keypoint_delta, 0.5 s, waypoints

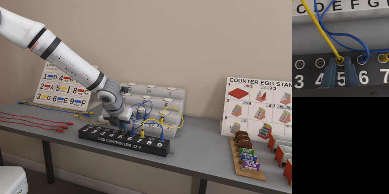R -84 355 723, 17 84 51, 95 0 -31, 12. Base. Camera 427, 1 29 96, 100 -3 0

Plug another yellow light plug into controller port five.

R500519500511501497489501504 B500500499
